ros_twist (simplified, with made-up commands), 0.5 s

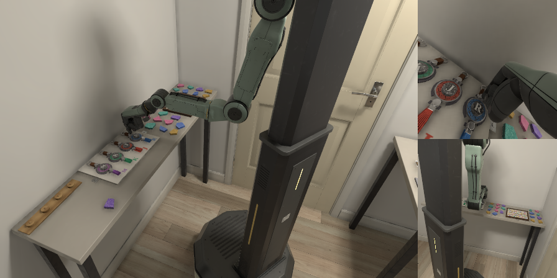R 535 363 36, 16 13 -98, 79 57 20, 0, tips 28 53 96, 23 57 149, 8 52 90, -13 48 80. Base. Camera -522 680 787, 64 -48 -60, -58 -81 3

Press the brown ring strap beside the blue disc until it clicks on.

twist: {linear: {x: -0.008, y: 0.020, z: 0.057}, angular: {x: 0.00, y: 0.00, z: 0.02}}
gripper: {position: 0.000}
thumb: {thumb_x: 0.000, thumb_y: 0.000, thumb_z: 0.000}
index: {index_x: -0.001, index_y: 0.005, index_z: 0.002}
middle: {middle_x: 0.000, middle_y: 0.000, middle_z: 0.000}
ring: {ring_x: 0.000, ring_y: 0.000, ring_z: 0.000}
cmd_vel: {linear: {x: 0.000, y: 0.000}, angular: {z: 0.000}}
